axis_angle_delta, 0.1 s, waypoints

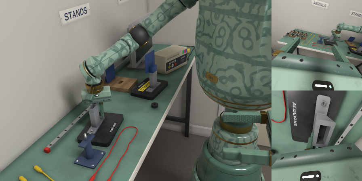R 498 -235 36, 0 0 -100, 97 -25 0, 10. L 344 292 256, 74 -67 -12, -67 -74 -2, 110. Base. Camera 645 570 567, -32 -82 -47, -92 39 -7

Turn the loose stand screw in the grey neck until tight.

right position: -0.1 0.1 0.0; rotation: 0.00 0.00 -1.00 28.3; gripper: 0.0
left position: 0.0 0.0 0.0
base: 0.0 0.0 0.0
